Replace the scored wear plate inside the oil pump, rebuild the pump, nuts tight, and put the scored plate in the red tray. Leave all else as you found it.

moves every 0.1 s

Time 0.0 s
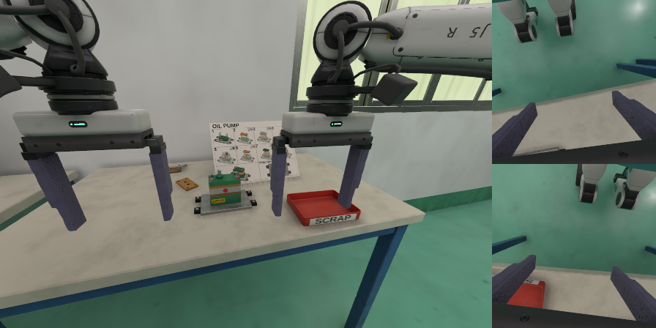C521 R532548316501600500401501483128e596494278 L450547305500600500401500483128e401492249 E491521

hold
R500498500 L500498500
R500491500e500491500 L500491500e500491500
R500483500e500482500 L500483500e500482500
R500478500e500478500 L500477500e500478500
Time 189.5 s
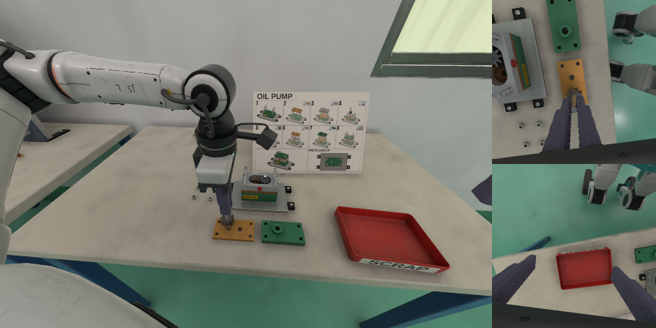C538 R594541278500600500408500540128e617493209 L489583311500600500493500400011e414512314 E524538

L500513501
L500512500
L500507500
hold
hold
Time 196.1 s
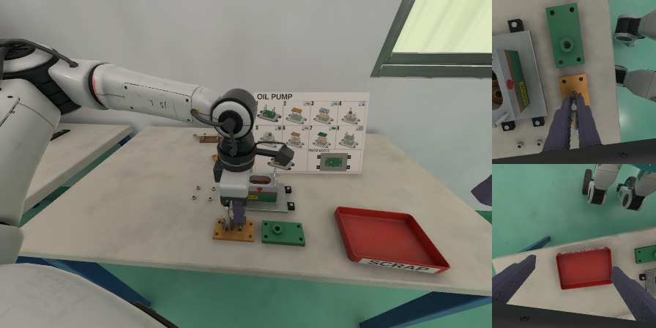C538 R594541278500600500408500540128e617494209 L497592311500600500492500400011e423513318 E524538

L500509499
hold
hold
L500506501
L500511501500500500511
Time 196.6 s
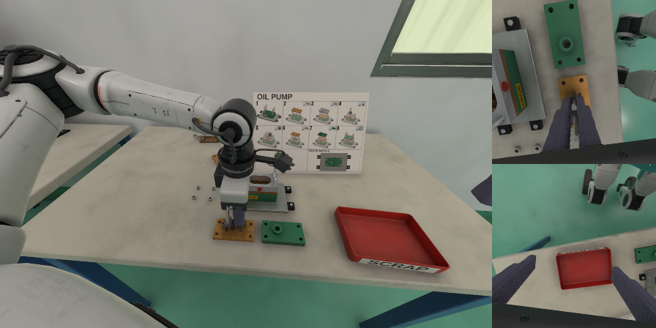C538 R594541278500600500408500540128e617494209 L497594311500600500492500400011e423515319 E524538

L500508500
L500503500
hold
hold
hold
L500488500
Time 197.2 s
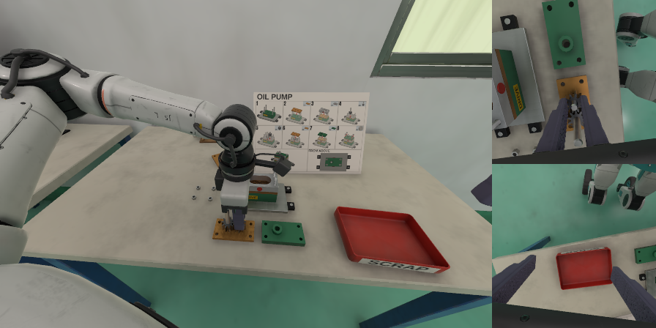C538 R594541278500600500408500540128e617494209 L497597311500600500492500400022e423516319 E524538

L501475501
L503467506e500484494
L506464512500500500540
L512466523500500500540
L516473533500500500540
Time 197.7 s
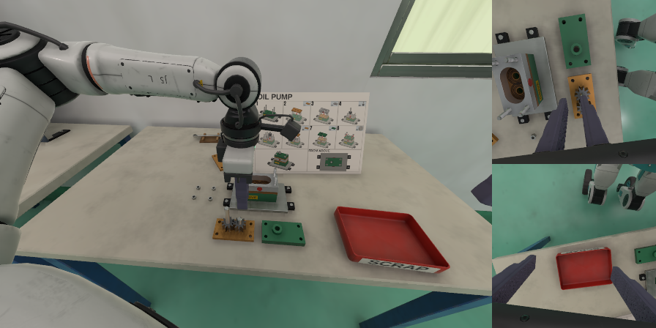C538 R594541278500600500408500540128e617494209 L500579317500600500492500400022e425509317 E524538

L519482539500500501540
L519489540500499501540
L518497538
L516505533
L511512524e514504503
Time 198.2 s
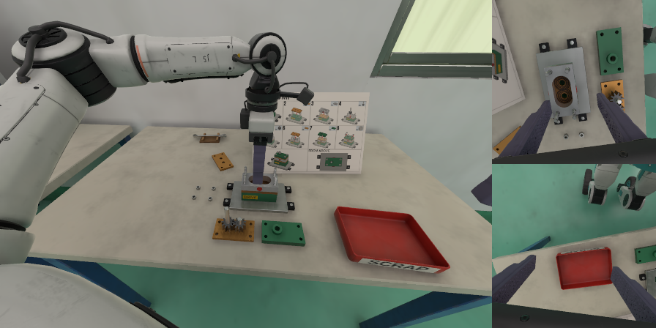C538 R594541278500600500408500540128e617494209 L509574335499600499493499400077e437510320 E524538

L507515514
L503510506
L501504502
hold
hold
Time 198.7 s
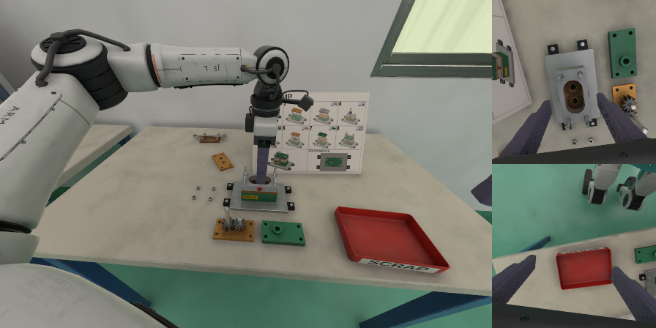C538 R594541278500600500408500540128e617494209 L512579341499600500493500400077e440512320 E524538

L500510500
L500519500
L500523500500500499500
L500522500
L500518500
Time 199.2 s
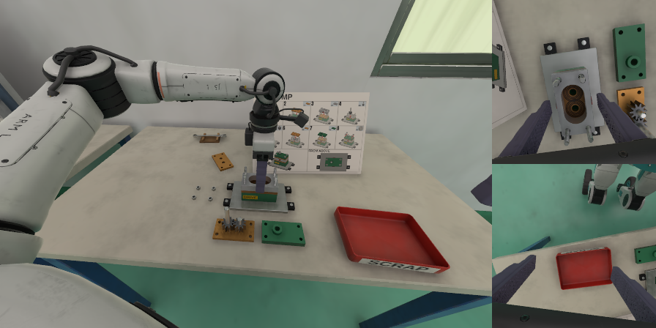C538 R594541278500600500408500540128e617494209 L512588341500600500493500400077e439516322 E524538

L500512500
L500506500
hold
L500500500
L500500500500500500460
L500500500500500500460
L500500500500500500460
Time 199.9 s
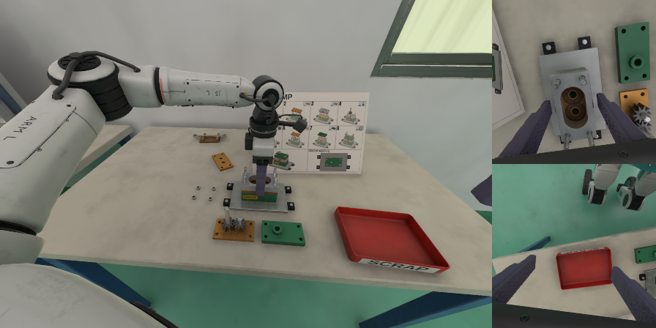C538 R594541278500600500408500540128e617494209 L512591341500600500493500400077e439517322 E524538

hold
L500500500500500500460
L500500500500500500490
L500500500500500500490
L500500500500500500490
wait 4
L500488500
L500475500
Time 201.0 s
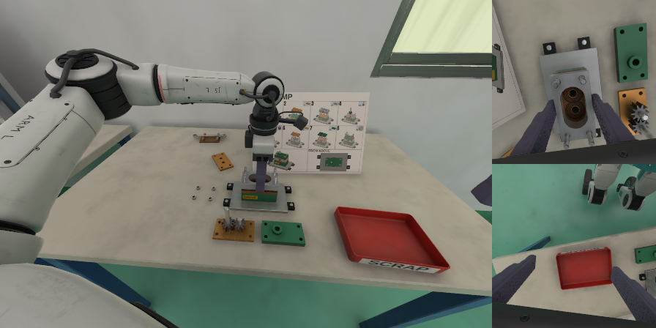C538 R594541278500600500408500540128e617494209 L512590341500600500493500400060e439517322 E524538

L500467500
L500466500
L497469498
L491474495e492486494
L478482488
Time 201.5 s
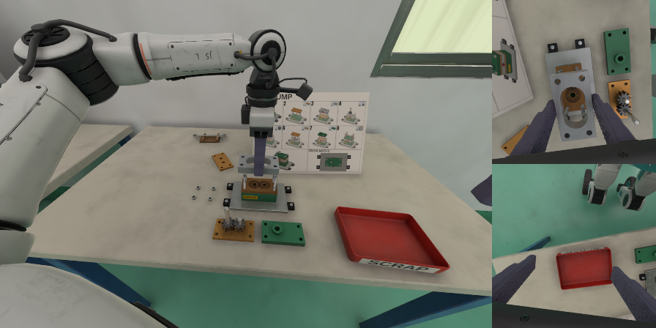C538 R594542278500600500408500540128e617494209 L509572339501600500493500400060e437509319 E524538

L465489481
L457495477
L453500475
L453507474
L454512474
